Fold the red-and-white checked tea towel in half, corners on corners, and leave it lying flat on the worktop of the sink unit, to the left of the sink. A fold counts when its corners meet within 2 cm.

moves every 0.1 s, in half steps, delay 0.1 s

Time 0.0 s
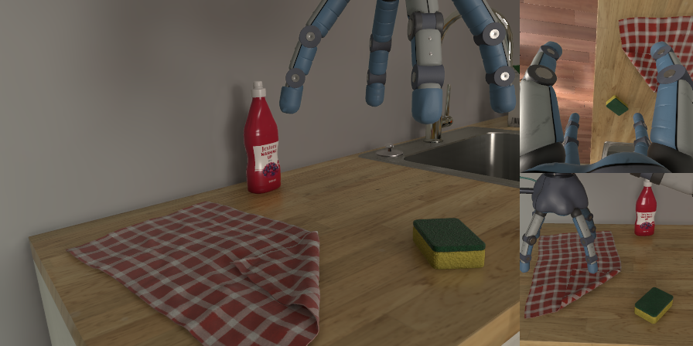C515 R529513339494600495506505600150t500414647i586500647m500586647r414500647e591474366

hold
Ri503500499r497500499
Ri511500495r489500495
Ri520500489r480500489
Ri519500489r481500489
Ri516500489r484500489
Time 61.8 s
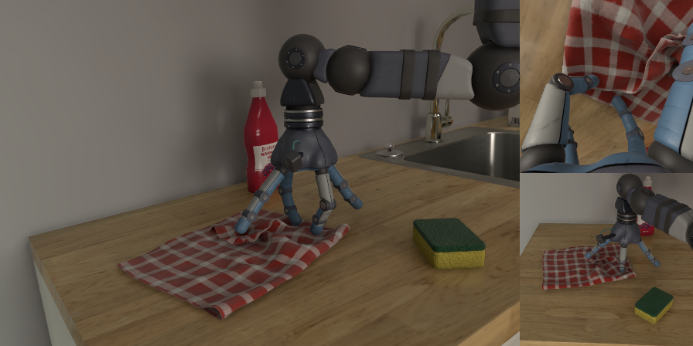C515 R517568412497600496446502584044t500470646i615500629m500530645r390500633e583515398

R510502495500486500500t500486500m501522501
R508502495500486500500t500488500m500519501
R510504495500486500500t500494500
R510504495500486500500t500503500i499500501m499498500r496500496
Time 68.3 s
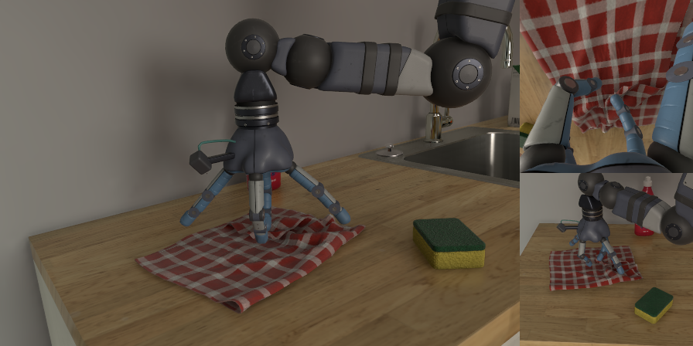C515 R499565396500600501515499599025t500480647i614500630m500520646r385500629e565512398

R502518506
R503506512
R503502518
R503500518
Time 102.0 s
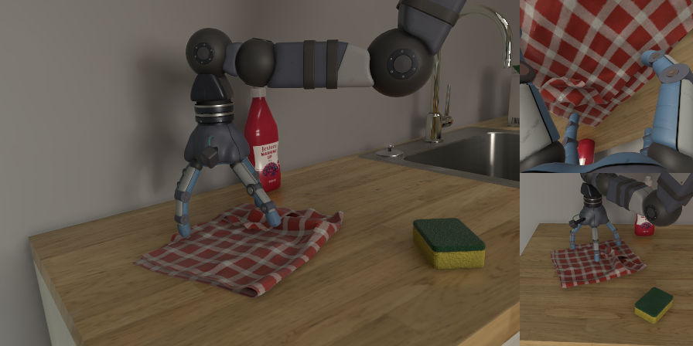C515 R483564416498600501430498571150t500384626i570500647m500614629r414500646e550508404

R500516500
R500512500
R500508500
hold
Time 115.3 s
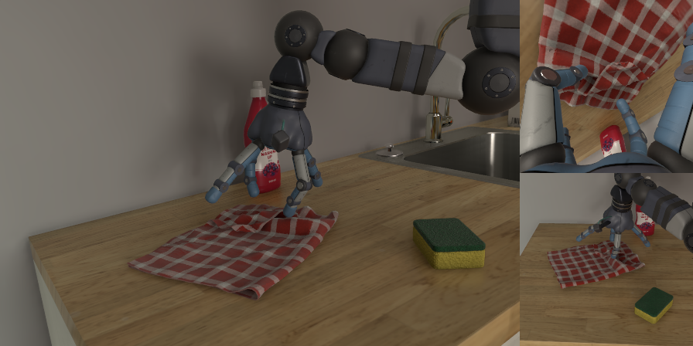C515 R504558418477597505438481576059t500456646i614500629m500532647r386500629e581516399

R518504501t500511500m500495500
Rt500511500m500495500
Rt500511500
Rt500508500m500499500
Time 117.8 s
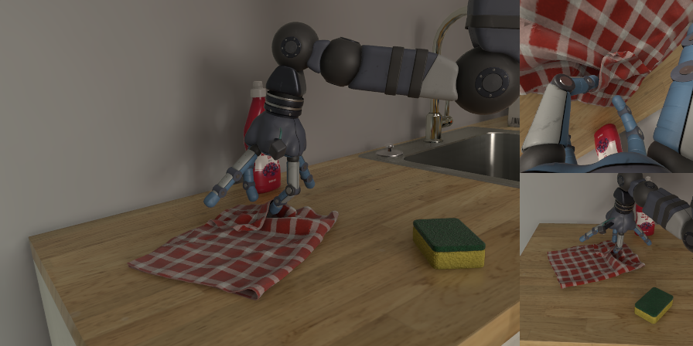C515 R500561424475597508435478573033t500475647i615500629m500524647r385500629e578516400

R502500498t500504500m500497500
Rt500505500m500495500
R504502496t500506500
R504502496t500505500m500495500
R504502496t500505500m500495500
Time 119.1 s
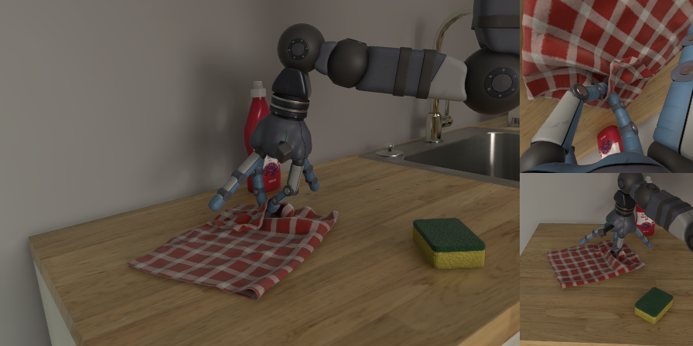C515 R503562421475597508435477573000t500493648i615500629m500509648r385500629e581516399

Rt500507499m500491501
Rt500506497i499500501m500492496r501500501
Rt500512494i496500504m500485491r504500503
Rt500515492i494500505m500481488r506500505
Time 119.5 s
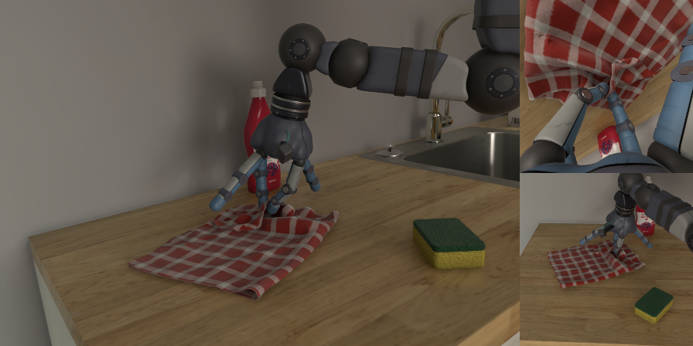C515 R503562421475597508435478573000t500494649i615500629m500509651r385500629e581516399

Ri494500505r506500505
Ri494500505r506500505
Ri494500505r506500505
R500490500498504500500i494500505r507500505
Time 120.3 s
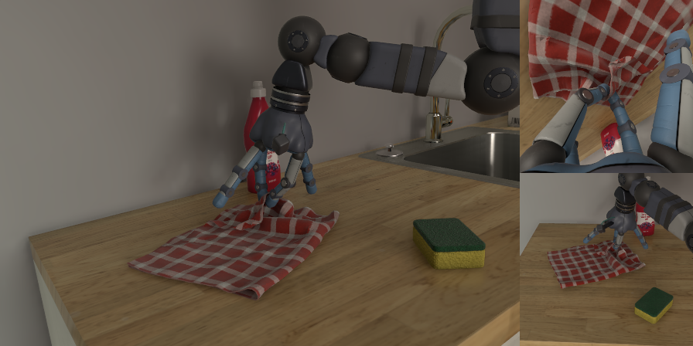C515 R503558421475597507443480579000t500496648i601500640m500510650r400500640e580516399

R498474498492528501500i496500502r501500501
R502476498492526501500r502500501
R502480498494522500500i496500502r500500499
R500486500i496500502r498500499
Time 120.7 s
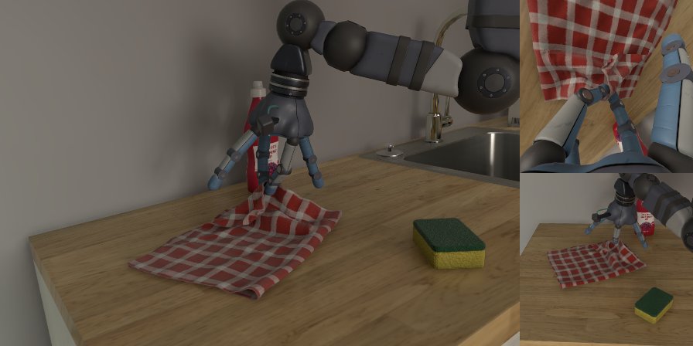C515 R503553421476597506460484590000t500496648i597500642m500510650r403500643e578516400

Ri496500502
R500500500500500500500i497500501
Ri497500501
Ri497500501
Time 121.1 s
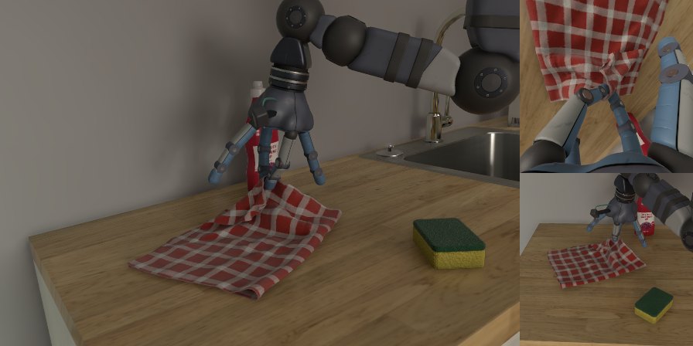C515 R503552421476597506463485592000t500496648i590500645m500510650r401500641e578516400

hold
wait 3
R500500502498514500500
R500500502494528500500
R498500502492532503500
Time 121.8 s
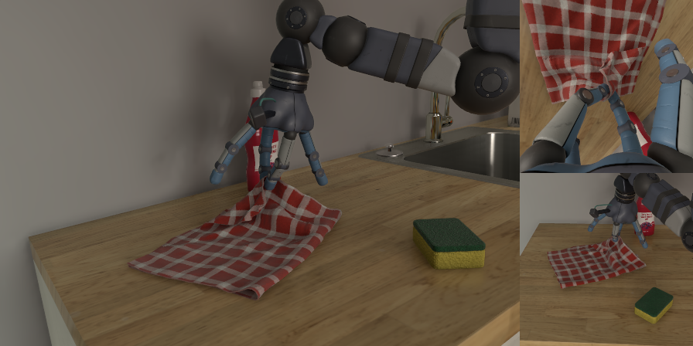C515 R503552421477597507476488596000t500496648i590500645m501510650r401500641e578516400

R498500500492532503500
R500500500492534503500
R500498500492534503500
R500500502492532503500
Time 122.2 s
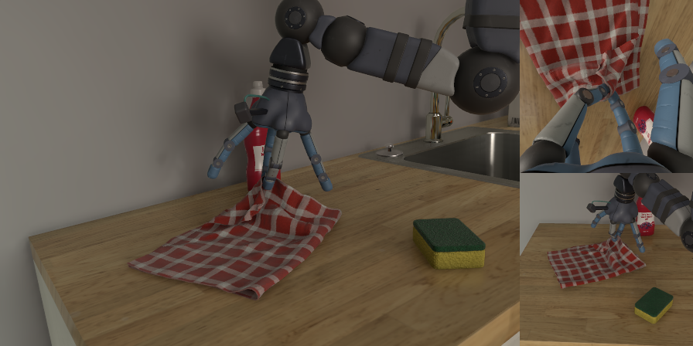C515 R503552421476597507498492600000t500496648i590500645m501510650r401500641e578516400

R500500502492532503500m499479489
R500500500492534503500
R500500500492534503500
R500500502492530501500
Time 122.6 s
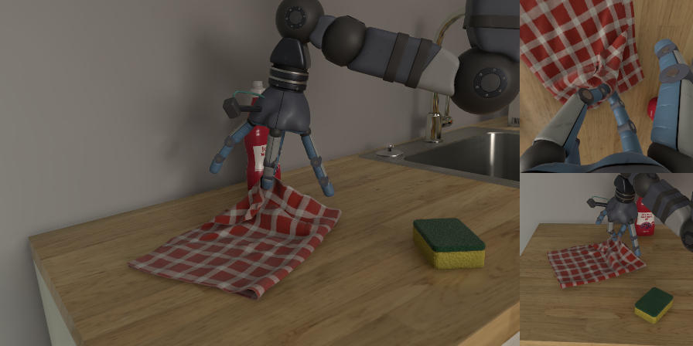C515 R503552421476597507526499597000t500496648i590500645m501510651r401500641e578516400

R500500502494524500500
R498498500498514502500
hold
R500500500500500500500
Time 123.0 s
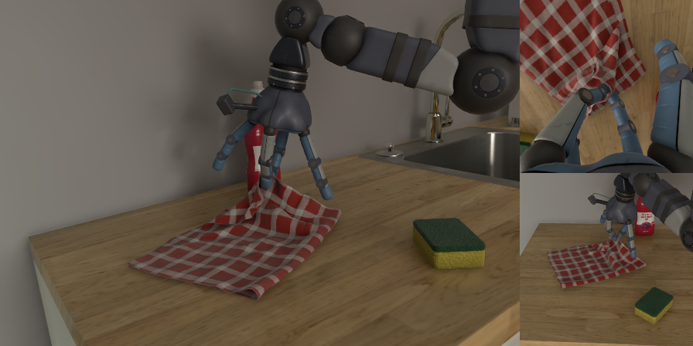C515 R503552421476597507534501594000t500496648i590500645m501510651r401500641e577516400

hold
hold
R501502510498504496500
R501502520495506492500
R500502526495510488500
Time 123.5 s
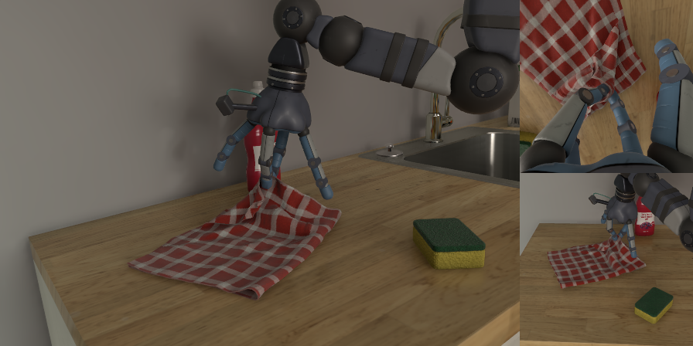C515 R503552424480598506537502593000t500496648i590500645m501510651r401500641e575516401

R500502526495512486500
R500502526495512486500
R499502522495512488500
R499502512
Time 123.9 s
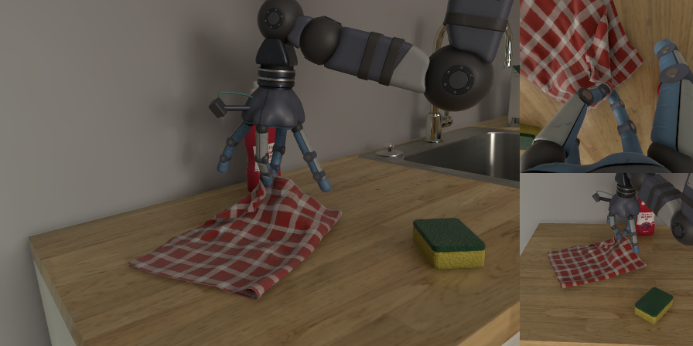C515 R503553429489599504545502589000t500496648i590500645m501510651r401500641e568514404

R500502504
hold
hold
hold
R503494486502496502500
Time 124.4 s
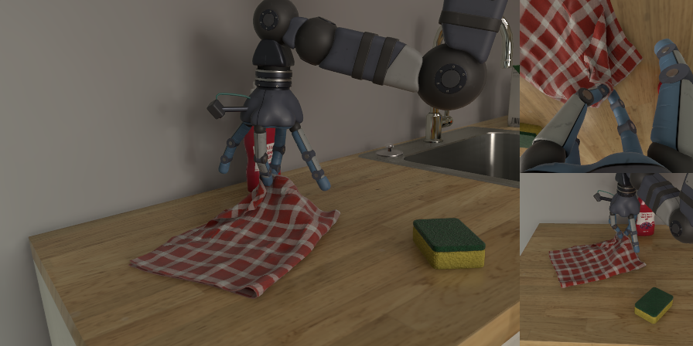C515 R503553429490599503546502589000t500496648i590500645m501510651r401500641e568514404

R506490472502492504500
R510490463502490506500
R509490461503488508500
R511492459503486508500
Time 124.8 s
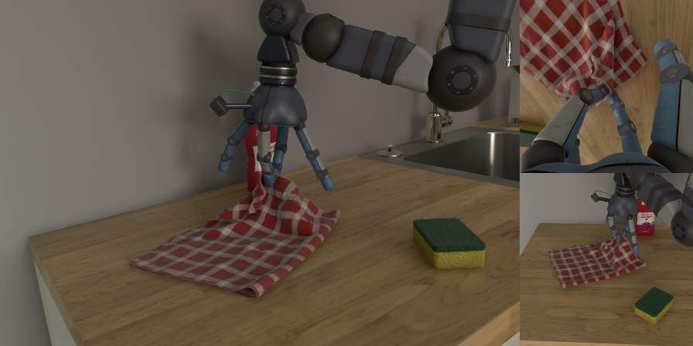C515 R504551423486599505540501592000t500496648i590500645m501510651r401500641e573515402

R511494459503486508500
R511496459501486508500
R511498459501486508500
R511500461500486506500
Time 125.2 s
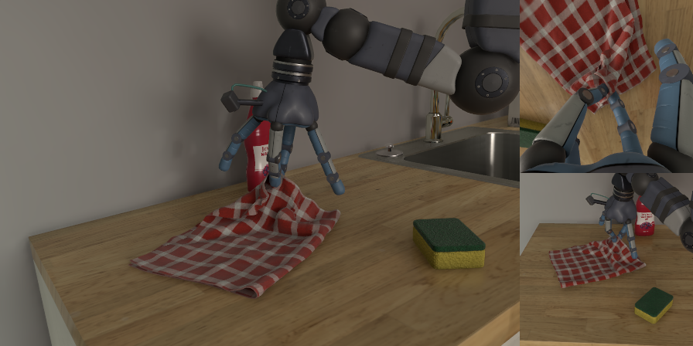C515 R507549414480598505530502595000t500496648i590500645m501510651r401500641e580516399

R512500465500488506500
R507500480500492504500
hold
hold
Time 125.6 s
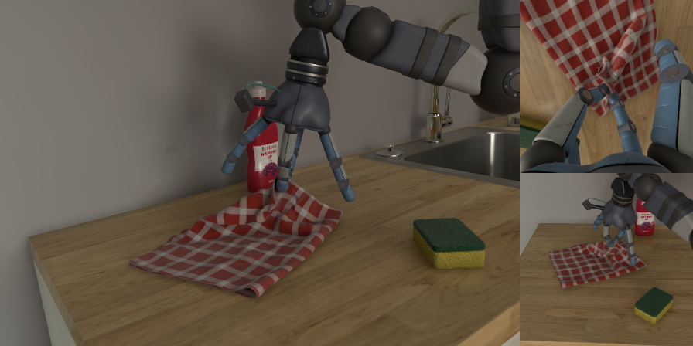C515 R508549408476597504523502597000t500496648i590500645m501510651r401500641e584516398

hold
hold
hold
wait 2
R500502500502486500500
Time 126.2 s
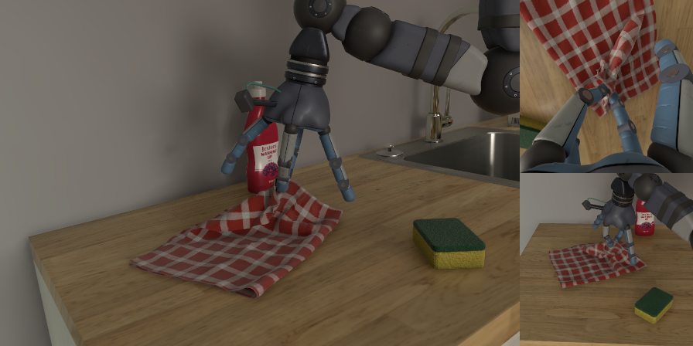C515 R508549408476597503523502597000t500496648i590500645m501510651r401500641e584516398

R502502500506472500500
R502500500508468497500
R500500500508466497500
R500500500508466499500
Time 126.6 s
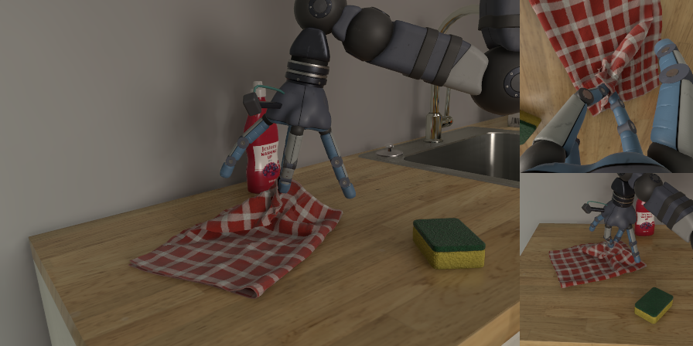C515 R509550408476597503500497600000t500496648i590500645m501510651r401500641e584516398

R502500500510466499500
R500500500510464497500
R500500500508464497500
R500500500508466499500
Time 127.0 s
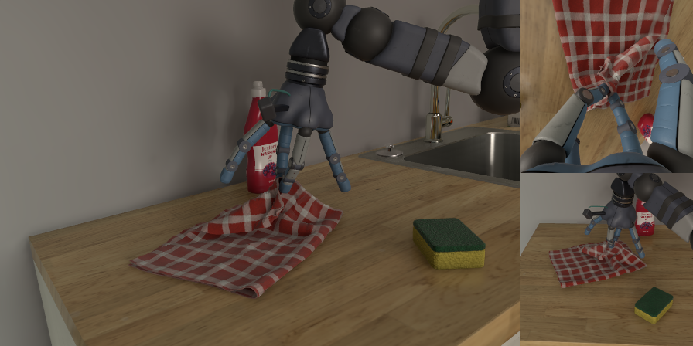C515 R509550408477597503473491596000t500496648i590500645m501510650r401500641e584516398

R502500500508466499500
R500500500508466497500
R500500500508466497500
R500500500508466499500
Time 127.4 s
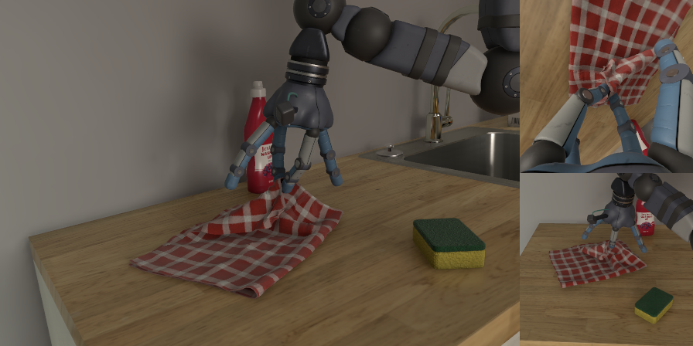C515 R509550408477597503449485585000t500496648i590500645m500510650r401500641e584516398

R502500500508466499500
R500500500508464497500
R500500500508464497500
R500500500508466497500
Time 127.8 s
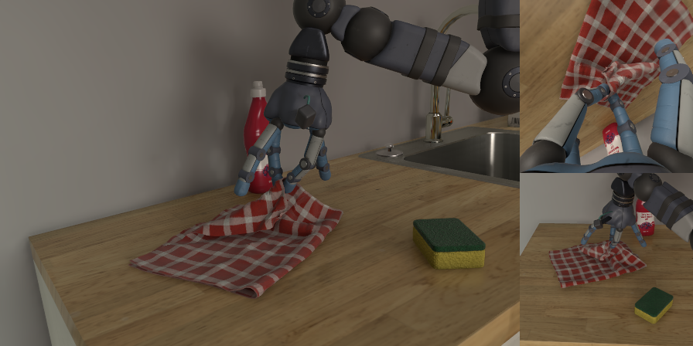C515 R509550408477597503428481567000t500496648i590500645m500510650r401500641e584516398

R502502500508466499500
R500500500508466499500
R502500500508466497500
R500500500508466497500
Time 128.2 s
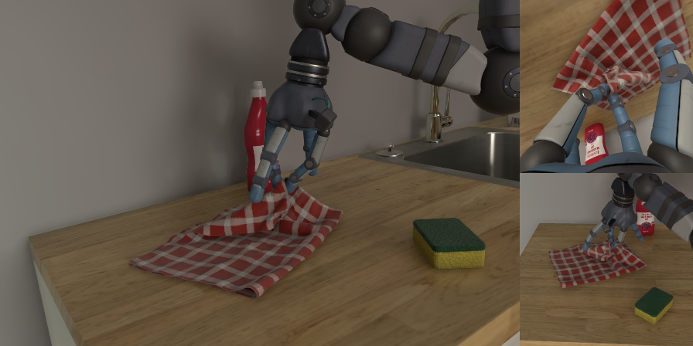C515 R509550408478597503412479541000t500496648i590500645m500510650r401500641e584516398

R500500500508468499500
R500500500506480500500
hold
hold
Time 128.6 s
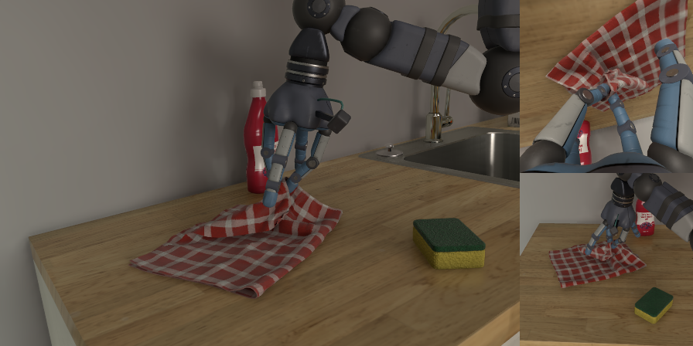C515 R509550408478597503407478529000t500496648i590500645m500510650r401500641e584516398

R500510498498500502500
R502520494
R503520486500500504500
R503512478498500506500
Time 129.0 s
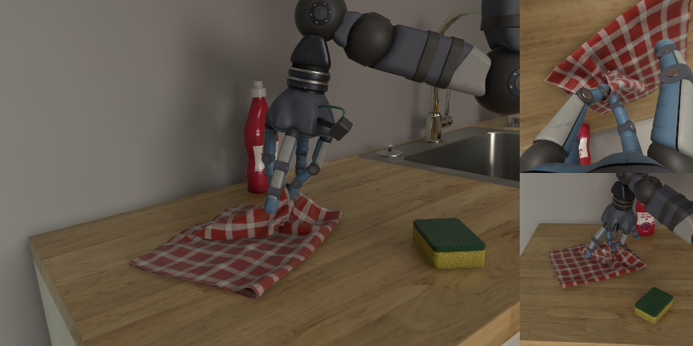C515 R509553407476597503407476530000t500496648i590500645m500510650r401500641e587516398

R504506474496500506500
R502504476498500506500
R501502484
hold
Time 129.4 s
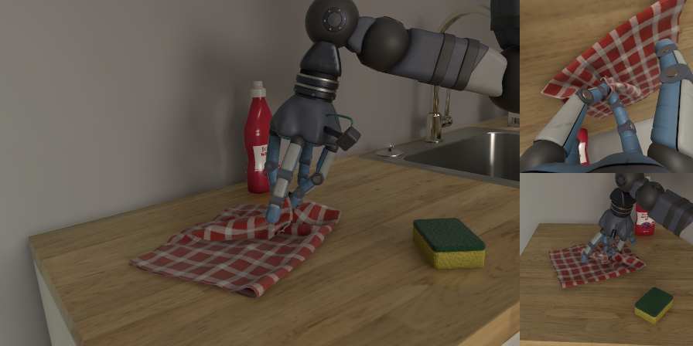C515 R510554402473596502408473530000t500496648i590500645m500510650r401500641e590516398

R498498500498498500500
hold
R500500500500500500500
hold
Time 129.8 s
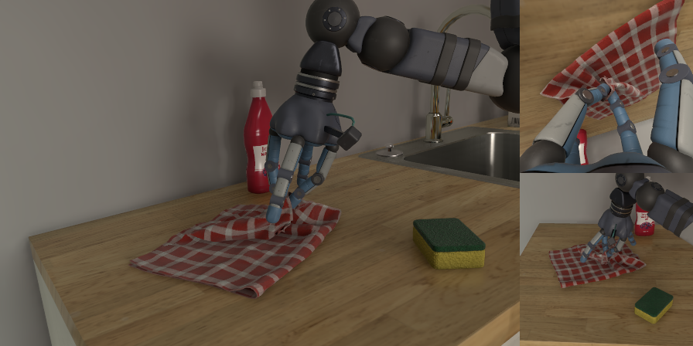C515 R510554402473596501408474530000t500496648i590500645m500510650r401500641e590516398

hold
R498498504498510500500
R497496508496520500500
R497496508494528500500
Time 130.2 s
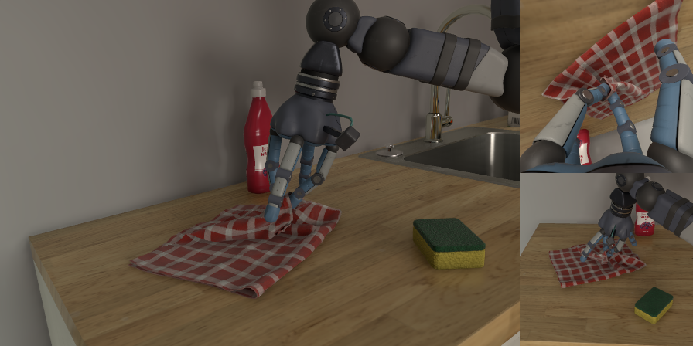C515 R509553403472596502412474539000t500496648i590500645m500510650r401500641e590516398

R498496506492532499500
R498498504492534499500
R498498504492534501500
R500498504490534501500
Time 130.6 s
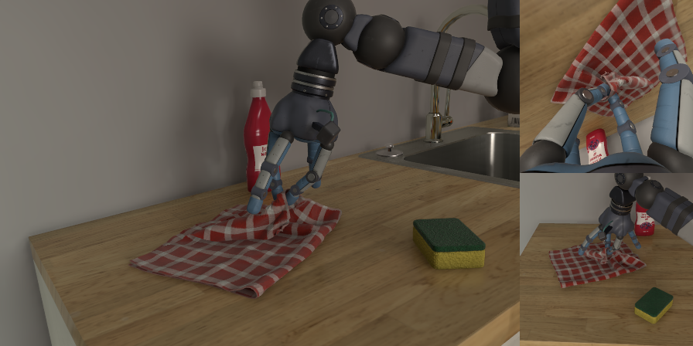C515 R509553404473596503423477559000t500496648i590500645m500510650r401500641e589516398

R498498504490534501500
R496498504490534501500
R498498504492534499500
R498496504492534499500
